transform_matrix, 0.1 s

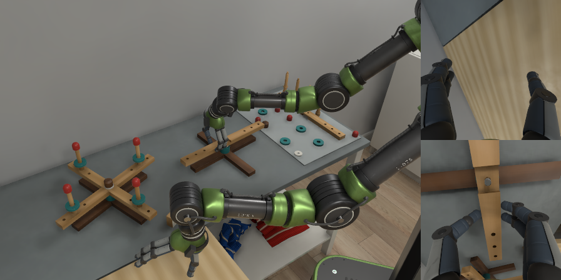R 718 -132 78, -4 6 -100, -83 55 6, 34, tips 0 -26 144, 12 26 147, -12 25 147. L 673 472 151, 49 20 -85, -78 -33 -53, 126, tips 0 75 145, 12 -74 147, -12 -74 147. Base. Camera 398 1017 1033, 22 -76 -62, -96 -29 1
right matrix: -0.553 -0.833 -0.038 0.718 -0.833 0.550 0.057 -0.132 -0.027 0.063 -0.998 0.078; gripper: 0.034; thumb: 0.000 -0.026 0.144; index: 0.012 0.026 0.147; middle: -0.012 0.025 0.147
left matrix: 0.387 -0.783 0.487 0.673 -0.922 -0.328 0.204 0.472 0.000 -0.528 -0.849 0.151; gripper: 0.126; thumb: 0.000 0.075 0.145; index: 0.012 -0.074 0.147; middle: -0.012 -0.074 0.147
base: 0.000 0.000 0.000

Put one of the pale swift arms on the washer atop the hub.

right matrix: -0.552 -0.833 -0.038 0.690 -0.834 0.550 0.057 -0.147 -0.027 0.064 -0.998 0.121; gripper: 0.039; thumb: 0.000 -0.028 0.144; index: 0.012 0.029 0.147; middle: -0.012 0.028 0.147
left matrix: 0.387 -0.783 0.488 0.673 -0.922 -0.328 0.204 0.472 0.000 -0.529 -0.849 0.151
